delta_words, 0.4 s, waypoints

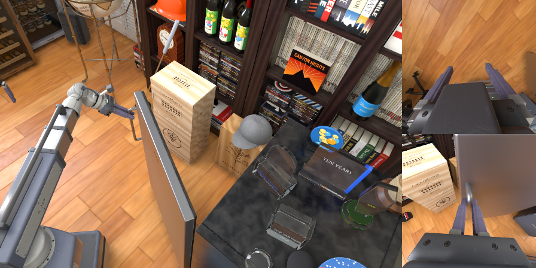R -248 963 807, 72 68 14, 19 0 -98, 12. L -873 1040 936, 0 100 0, 99 0 10, 80. Camera 1697, 5 80 60, 100 -6 0

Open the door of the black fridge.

R left 92 near 58 ccw 5 close 12 L right 0 tipaway 0
